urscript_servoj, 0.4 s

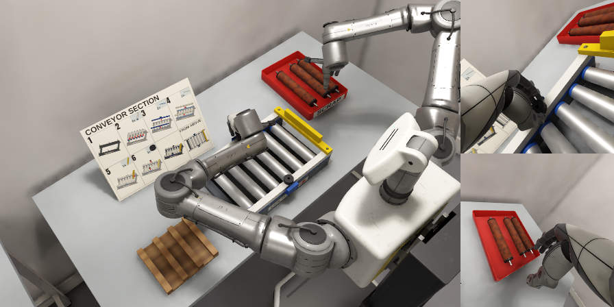R joints 118 76 -114 112 -101 85 -67, 559 -344 221, 0 0 -100, 52 -85 0, 59, tips 12 13 134, 25 88 136, 7 88 136, -12 89 131. L joints 79 46 -83 119 45 -70 81, 622 18 112, 0 0 -100, -94 33 0, 27, tips 15 -28 134, 25 -71 135, 7 -73 135, -12 -68 131. Torso joints 695. Base. Camera -102 595 1303, 47 -34 -82, -62 -79 -3
servoj([2.0558, 1.3197, -1.9970, 1.9497, -1.7640, 1.4748, -1.1627]) # right
rq_move(111) # right
set_thumb([0.012, 0.013, 0.134]) # right
set_index([0.025, 0.088, 0.136]) # right
set_middle([0.007, 0.088, 0.136]) # right
set_ring([-0.012, 0.089, 0.131]) # right
servoj([1.3742, 0.7945, -1.4412, 2.0832, 0.7825, -1.2234, 1.4106]) # left
rq_move(188) # left
set_thumb([0.015, -0.028, 0.134]) # left
set_index([0.025, -0.071, 0.135]) # left
set_middle([0.007, -0.073, 0.135]) # left
set_ring([-0.012, -0.068, 0.131]) # left
set_torso([0.695])
set_base([0.000, 0.000, 0.0000])

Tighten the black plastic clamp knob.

servoj([2.0561, 1.3198, -1.9970, 1.9485, -1.7635, 1.4752, -1.1642]) # right
set_thumb([0.012, 0.013, 0.135]) # right
set_ring([-0.012, 0.089, 0.132]) # right
servoj([1.4390, 0.8878, -1.4875, 1.9986, 1.1577, -0.7600, 0.6073]) # left
rq_move(222) # left
set_thumb([0.016, -0.046, 0.129]) # left
set_index([0.024, -0.062, 0.132]) # left
set_middle([0.006, -0.067, 0.133]) # left
set_base([0.000, 0.000, -0.0002])
